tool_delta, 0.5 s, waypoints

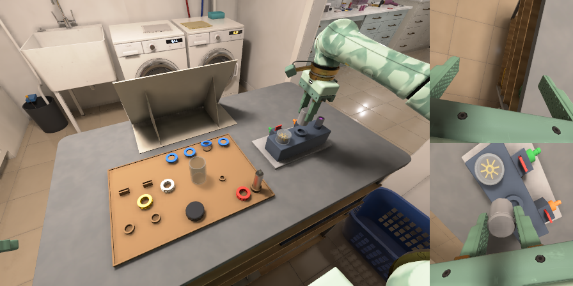R 285 350 495, -1 100 -1, -13 1 99, 34. L -493 446 117, -18 91 38, 91 0 42, 110. Base. Head -25 44. Camera 526, 0 70 72, 100 0 0

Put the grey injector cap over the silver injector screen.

R406542504499498428493 L500500500 B500500500
